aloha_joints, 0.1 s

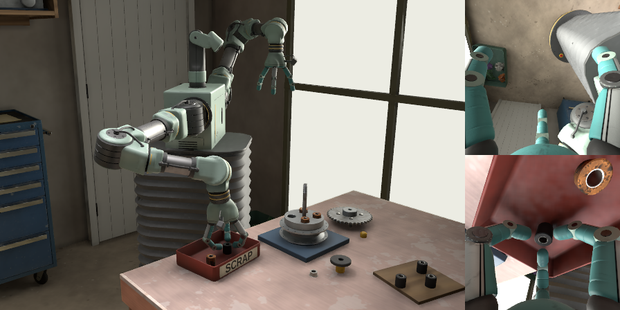R joints 93 112 -112 132 -124 80 20, 219 -471 26, 13 10 -99, -92 37 -8, 35, tips 0 -26 132, 22 13 133, -22 13 132. L joints -8 136 44 120 -71 107 -72, 291 248 398, 0 0 -100, 0 -100 0, 142, tips 0 82 147, 71 -41 147, -71 -41 147. Torso joints 315. Base. Camera 442 -1701 636, -16 95 -26, 99 17 0
[-0.148, 2.369, 0.775, 2.098, -1.232, 1.867, -1.262, 1.00, 0.000, 0.082, 0.147, 0.071, -0.041, 0.147, -0.071, -0.041, 0.147, 1.629, 1.962, -1.960, 2.306, -2.168, 1.402, 0.341, 0.25, 0.000, -0.026, 0.132, 0.022, 0.013, 0.133, -0.022, 0.013, 0.132, 0.315, 0.000, 0.000, 0.000]

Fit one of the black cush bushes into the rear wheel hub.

[-0.148, 2.369, 0.775, 2.098, -1.232, 1.867, -1.262, 1.00, 0.000, 0.082, 0.147, 0.071, -0.041, 0.147, -0.071, -0.041, 0.147, 1.629, 1.961, -1.966, 2.305, -2.170, 1.394, 0.346, 0.25, 0.000, -0.026, 0.132, 0.022, 0.013, 0.132, -0.022, 0.013, 0.132, 0.315, 0.000, 0.000, 0.000]
